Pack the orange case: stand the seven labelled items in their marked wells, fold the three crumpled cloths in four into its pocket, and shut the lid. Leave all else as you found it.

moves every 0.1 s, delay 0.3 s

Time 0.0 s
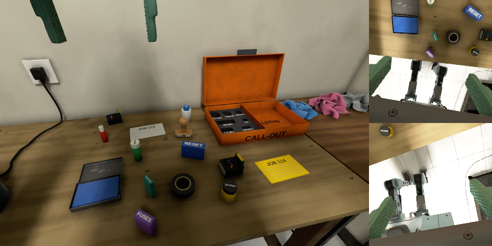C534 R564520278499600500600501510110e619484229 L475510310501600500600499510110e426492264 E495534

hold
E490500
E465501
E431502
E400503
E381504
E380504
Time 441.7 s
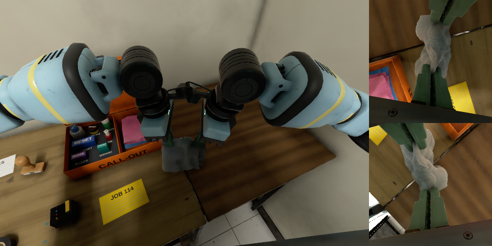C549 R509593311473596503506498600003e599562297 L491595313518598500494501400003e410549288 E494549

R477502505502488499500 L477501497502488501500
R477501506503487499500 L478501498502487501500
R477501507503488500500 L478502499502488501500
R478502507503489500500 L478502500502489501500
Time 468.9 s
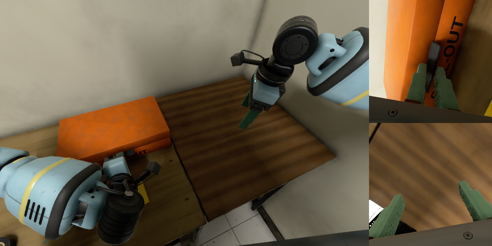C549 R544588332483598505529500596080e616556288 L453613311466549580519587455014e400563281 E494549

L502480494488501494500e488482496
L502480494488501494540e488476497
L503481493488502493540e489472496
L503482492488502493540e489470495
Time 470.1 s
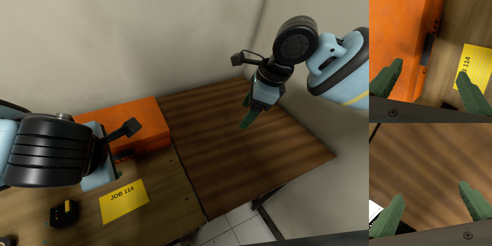C549 R544588332483598505529500596080e616556288 L458590300491588546536546419080e387543274 E494549

L502490495493501496500
L501493497495501497500
hold
hold
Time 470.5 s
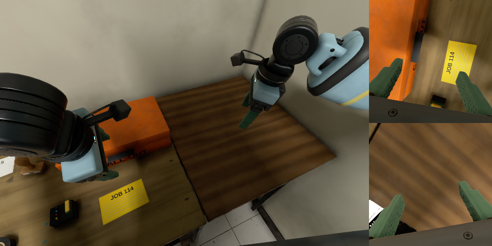C549 R544588332483598505529500596080e616556288 L459584296501595533538530412080e383540271 E494549

L500500500
hold
hold
hold
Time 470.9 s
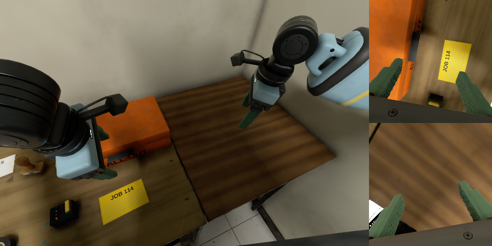C549 R544588332483598505529500596080e616556288 L459583296503595530538526411080e382539270 E494549

hold
hold
hold
hold
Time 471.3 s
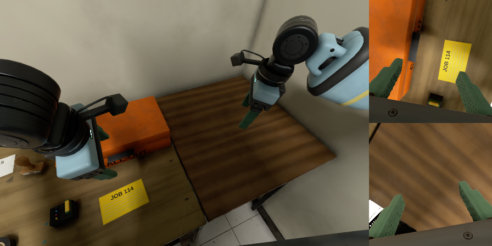C549 R544588332483598505529500596080e616556288 L459583296503595530538526411080e382539270 E494549

hold
hold
hold
hold
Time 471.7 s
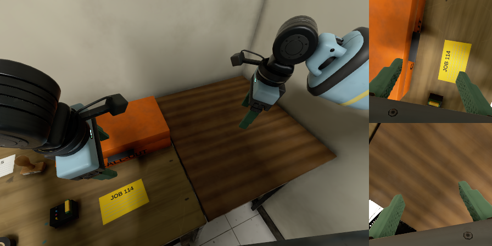C549 R544588332483598505529500596080e616556288 L459583296503595530538526411080e382539270 E494549

done
